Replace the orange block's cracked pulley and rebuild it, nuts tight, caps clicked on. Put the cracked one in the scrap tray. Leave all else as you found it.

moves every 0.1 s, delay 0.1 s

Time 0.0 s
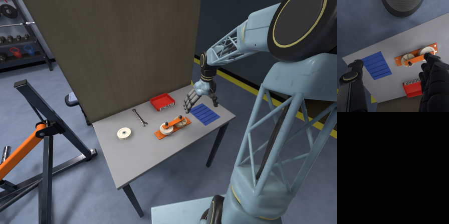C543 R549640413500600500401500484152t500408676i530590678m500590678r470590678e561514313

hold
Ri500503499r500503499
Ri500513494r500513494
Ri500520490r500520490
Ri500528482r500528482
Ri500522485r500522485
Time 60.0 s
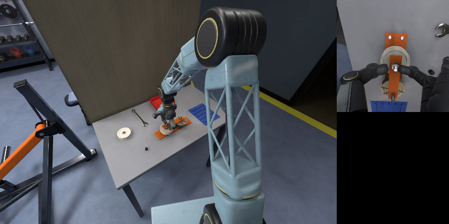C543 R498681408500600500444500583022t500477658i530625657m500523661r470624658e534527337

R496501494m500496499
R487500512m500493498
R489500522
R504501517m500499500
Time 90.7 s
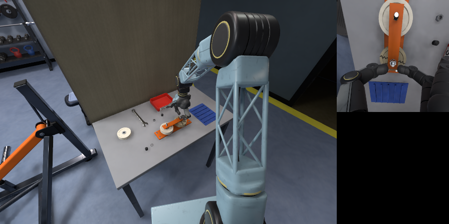C543 R521676426500600499443500582020t500477658i530623659m500521660r470624657e545530342

R502514501
R508509506
R516503509
R516500502
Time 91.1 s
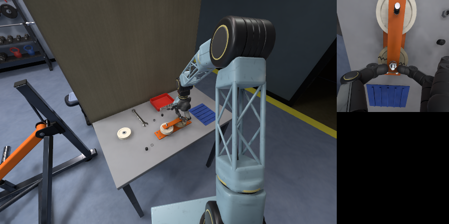C543 R524681428500600499443500582020t500477658i530623659m500521660r470624657e546533346

R508499491
R495499489
R487499494
R483501493
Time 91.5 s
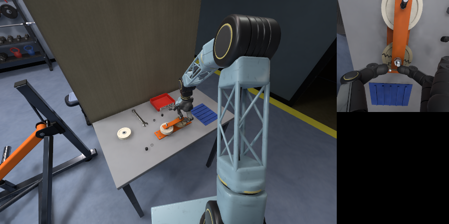C543 R526680426500600500443500582021t500477658i530623659m500521661r470624657e548532345

R483501487m500498499
R492500483500500500500
R498500486m500496499
R493501501
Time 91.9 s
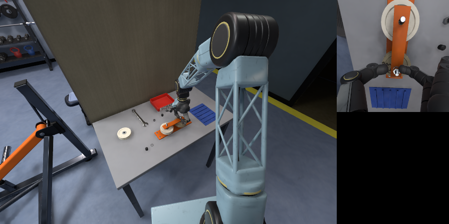C543 R521680421500600500443500582025t500477658i530623659m500525661r470624657e545531343

R486501517m500494498
R494501521
R509500514m500501500
R517499511i500503497
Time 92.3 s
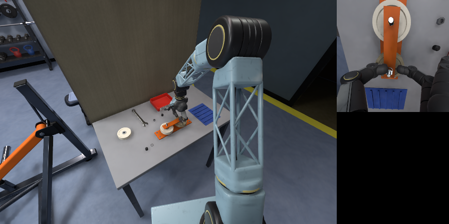C543 R518681426500600499443501582020t500476658i530623659m500519660r470624657e544533346

R515500516t500502499
R505501518
R500501514
R506500496t500504498
